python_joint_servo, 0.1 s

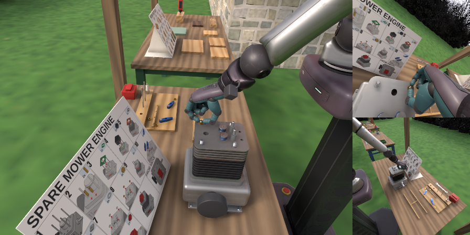R joints -67 48 -46 120 11 3 50, 479 139 215, 0 0 -100, 92 -38 0, 2, tips 17 34 107, 18 58 109, 6 43 74, -10 40 66, -21 39 60. Torso joints 785. Base. Camera 527 687 628, 4 -81 -59, -100 -6 3
arm.servo_j([-1.167, 0.829, -0.798, 2.088, 0.191, 0.047, 0.869])
arm.gripper.move(0.002)
arm.move_thumb(0.017, 0.034, 0.107)
arm.move_index(0.018, 0.058, 0.109)
arm.move_middle(0.006, 0.043, 0.074)
arm.move_ring(-0.010, 0.040, 0.066)
arm.move_little(-0.021, 0.039, 0.060)
torso.move(0.785)
base.move(0.000, 0.000, 0.000)

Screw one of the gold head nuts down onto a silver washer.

arm.servo_j([-1.191, 0.847, -0.818, 2.079, 0.213, 0.076, 0.894])
arm.gripper.move(0.000)
arm.move_thumb(0.018, 0.038, 0.104)
arm.move_index(0.019, 0.054, 0.106)
arm.move_middle(0.006, 0.043, 0.072)
arm.move_ring(-0.010, 0.040, 0.064)
arm.move_little(-0.022, 0.039, 0.059)
